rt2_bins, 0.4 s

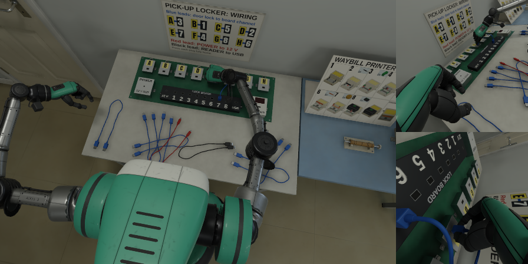R 737 -57 50, 53 1 -85, 0 100 2, 1, tips 15 35 124, 16 59 126, 7 44 65, -10 41 58, -22 40 52. L 422 429 217, -7 -39 -92, -82 55 -17, 11, tips 15 -28 124, 15 -66 125, 7 -43 74, -10 -40 66, -22 -39 59. Base. Camera 98 -89 1061, 31 6 -95, 17 -98 0

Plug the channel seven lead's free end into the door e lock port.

0 129 125 120 128 128 128 255 128 128 128 128 128 128 128 129 128 128 128 127 128 128 128 128 128 128 128 128 128 225 128 128 128 128 128 128 128 128 128 128 128 128 128 128 128 128 128 128
